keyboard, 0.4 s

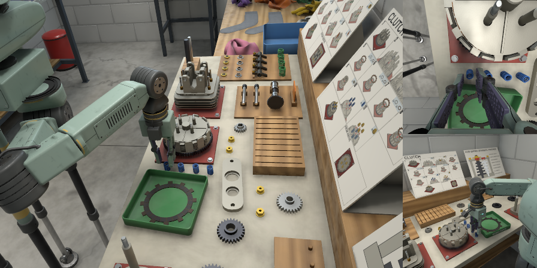R -163 641 733, 0 100 0, 99 0 -15, 26. Base. Camera 691, -6 61 79, 100 9 0

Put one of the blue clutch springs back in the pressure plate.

> f12
